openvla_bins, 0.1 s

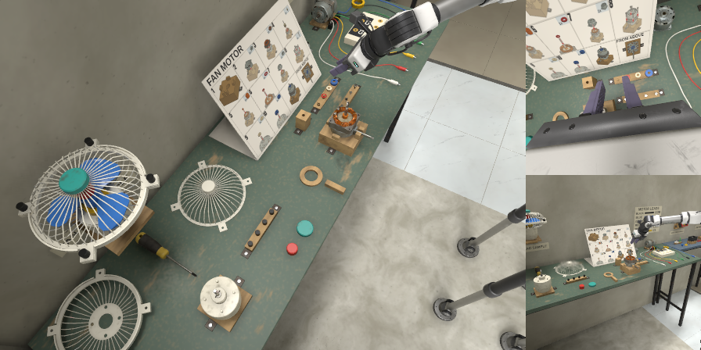R 216 -309 997, -47 12 87, 54 -74 40, 32. Base. Camera 913, -6 -50 -87

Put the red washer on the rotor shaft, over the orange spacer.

125 125 144 128 128 128 73 128 128 128
